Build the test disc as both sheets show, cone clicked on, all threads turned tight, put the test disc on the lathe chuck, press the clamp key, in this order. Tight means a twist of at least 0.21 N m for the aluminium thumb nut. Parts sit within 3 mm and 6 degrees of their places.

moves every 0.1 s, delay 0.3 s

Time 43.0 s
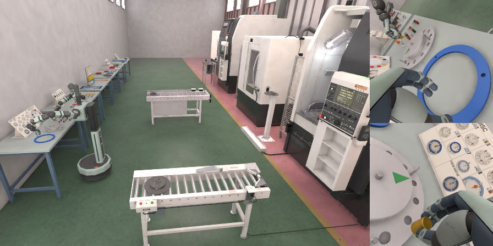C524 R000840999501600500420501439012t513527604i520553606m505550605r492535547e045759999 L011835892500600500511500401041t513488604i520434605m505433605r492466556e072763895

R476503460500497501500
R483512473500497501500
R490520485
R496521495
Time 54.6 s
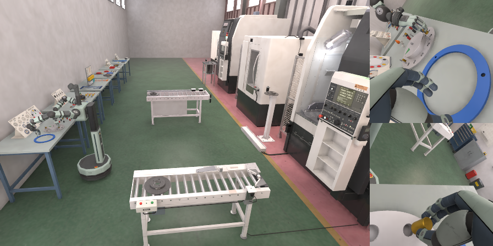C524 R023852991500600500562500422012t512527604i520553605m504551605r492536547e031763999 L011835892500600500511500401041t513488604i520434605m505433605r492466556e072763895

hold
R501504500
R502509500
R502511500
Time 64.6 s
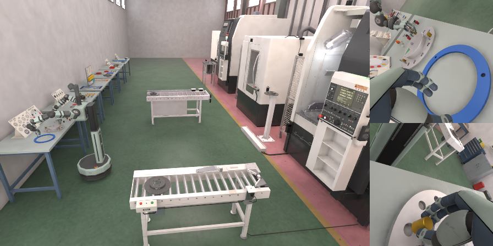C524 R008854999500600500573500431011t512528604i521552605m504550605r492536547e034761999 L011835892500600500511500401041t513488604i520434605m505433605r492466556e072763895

R501507501t502517494i497489496
R502506501
R501504501
hold
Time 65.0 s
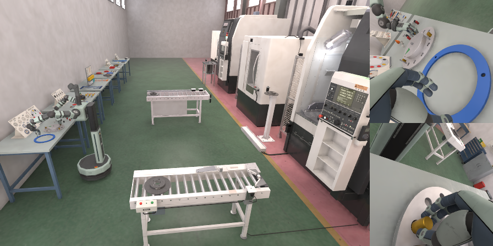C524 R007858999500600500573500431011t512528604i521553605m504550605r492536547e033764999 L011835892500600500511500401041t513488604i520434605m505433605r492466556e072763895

hold
hold
hold
hold
R501500502
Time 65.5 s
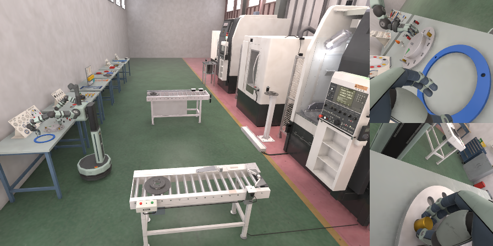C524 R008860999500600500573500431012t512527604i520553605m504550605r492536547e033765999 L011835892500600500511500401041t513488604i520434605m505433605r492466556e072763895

hold
hold
Rt501513496i499491497m500494498
R501501502t500505499i500497499m500498499
Rt500499500i500501500m500501500
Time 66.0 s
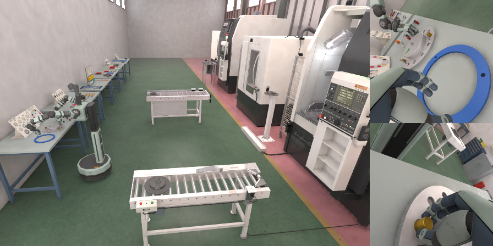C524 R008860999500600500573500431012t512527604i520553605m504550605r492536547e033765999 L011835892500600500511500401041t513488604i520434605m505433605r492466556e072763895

hold
Ri499501500m500501500
R501500501t500499500i500501500m500501500
R501496501t500497500i500503500m500503500
R501491501t501493500i500507500m500508500r500499502
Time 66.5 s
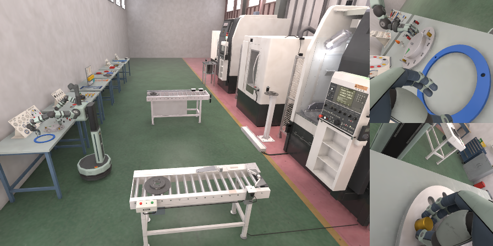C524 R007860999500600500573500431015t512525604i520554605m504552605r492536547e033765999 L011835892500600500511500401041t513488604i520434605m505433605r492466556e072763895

R501484501t501494500i500506500m501508500r500499504
R502477501500501500500t501496500i500502500m501505500r500498505
R502469503500508500500m501501500r500499505e510487516
R501465508500517500500r500499504
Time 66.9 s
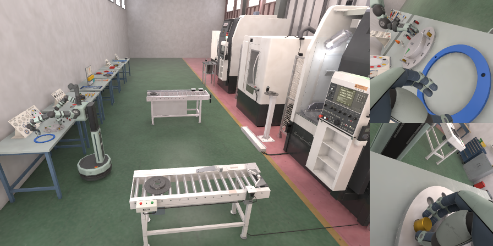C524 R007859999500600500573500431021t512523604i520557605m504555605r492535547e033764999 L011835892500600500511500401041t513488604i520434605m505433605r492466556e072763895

R499470521500525500500r500500503
R498478533500530500500
R498489540500533500500
R497497543500533500500
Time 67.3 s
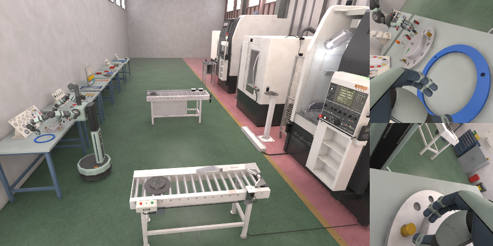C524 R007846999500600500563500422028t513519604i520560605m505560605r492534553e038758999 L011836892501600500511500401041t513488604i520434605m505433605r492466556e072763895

R497500543500533500500
R497502541500533500500e532516538
R498506535500532500500
R499510527500531500500
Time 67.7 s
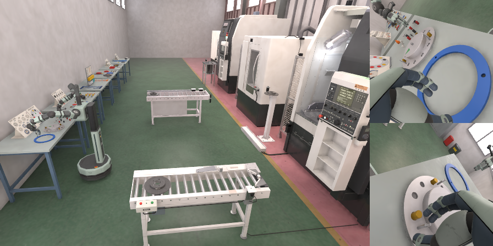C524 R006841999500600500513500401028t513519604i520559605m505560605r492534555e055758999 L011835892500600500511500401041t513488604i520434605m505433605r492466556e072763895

R499512515500527500500
R500512505500521500500
R500507501500512500500
L501500500
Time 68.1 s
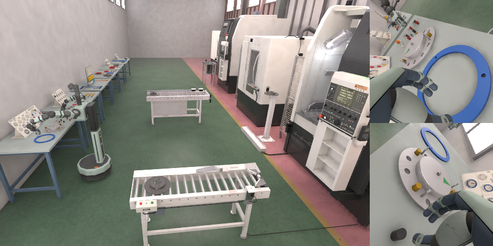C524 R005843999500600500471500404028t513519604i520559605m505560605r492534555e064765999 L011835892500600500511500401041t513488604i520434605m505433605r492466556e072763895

hold
R502499500
R502500500t500498500i500502500m500502500
R502507499
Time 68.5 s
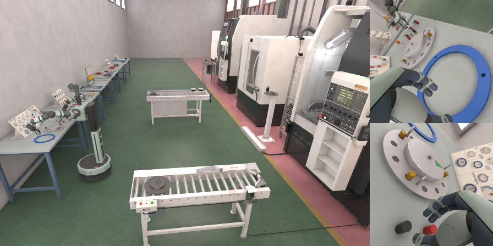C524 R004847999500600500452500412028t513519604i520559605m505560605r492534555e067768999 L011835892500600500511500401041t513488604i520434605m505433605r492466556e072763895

R502514497
R501519496
R501520497
R501518498
R501515500
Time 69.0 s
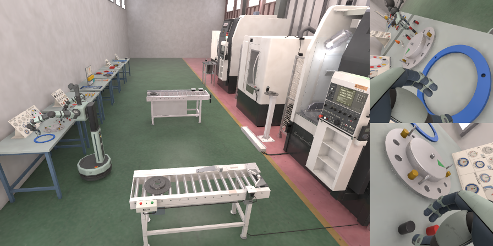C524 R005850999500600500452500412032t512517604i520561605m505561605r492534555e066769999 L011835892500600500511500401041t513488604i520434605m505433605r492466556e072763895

R502511500
R502507500
R501503500
hold
